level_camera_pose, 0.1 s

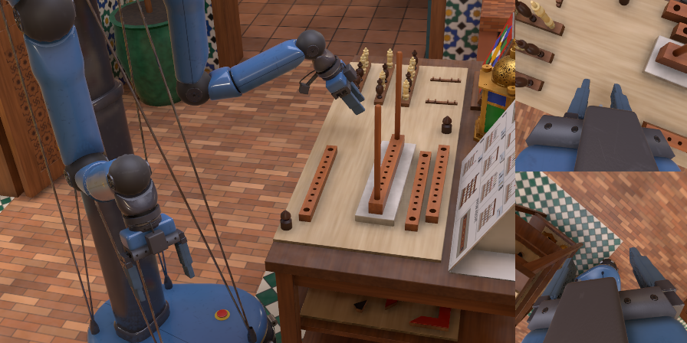R -257 923 1026, 16 96 -25, -84 0 -54, 94. L 191 949 1714, 54 84 6, -10 13 -99, 39. Base. Camera 1890, -5 55 83, 100 8 0
R436731507516596475416500446094 L548737679554584506490513401039 B500500500

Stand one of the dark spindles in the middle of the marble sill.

L549738692549587501486509401039
